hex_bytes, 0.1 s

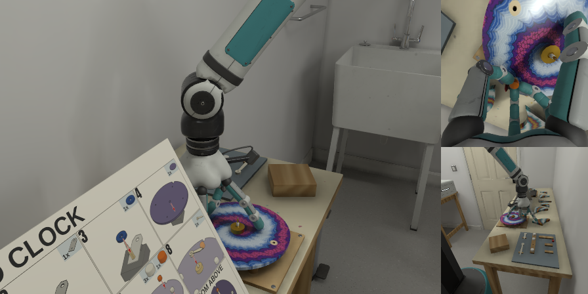R -29 480 677, 0 100 1, -59 1 -81, 14, tips 0 -15 132, 105 -34 135, 9 12 132, -9 13 133, -104 -34 137. Base. Camera 524, 0 43 90, 100 -1 0

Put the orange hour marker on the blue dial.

7FD80381D800800800EC3800800800800800800800800800800800800800800800800800800
